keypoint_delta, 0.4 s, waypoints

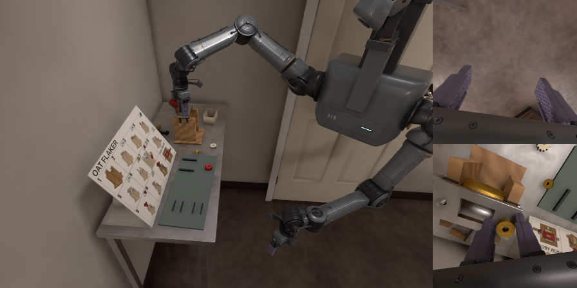R -159 588 985, 0 100 0, 47 0 -88, 33. L 276 967 511, -4 100 1, 86 3 50, 94. Base. Camera 1623, 0 63 78, 100 0 0

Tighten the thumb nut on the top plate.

R500500500473500462528500539 L500500500
